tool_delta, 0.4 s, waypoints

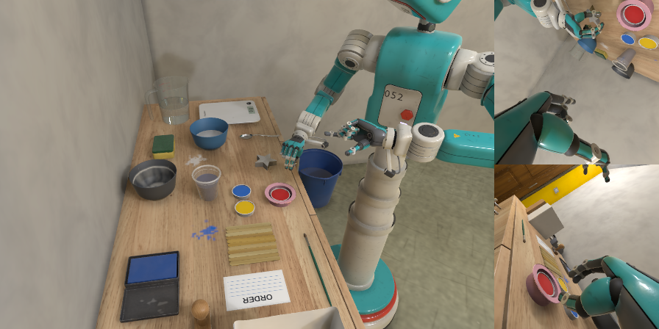R 113 553 719, -31 76 -57, -35 -65 -67, 19, tips 10 16 82, 15 45 83, 4 45 83, -6 27 44, -14 25 40. L 183 377 571, -94 4 -35, 35 0 -94, 47, tips 10 8 81, 10 -69 82, 4 -28 50, -7 -27 44, -14 -25 40. Camera 618, 0 60 80, 100 1 0

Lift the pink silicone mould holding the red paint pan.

R501492552499501500501t500500500i500500500m500500500r499500500l500500499 L501500500t500500500i500500500m500500500r500500500l501500501
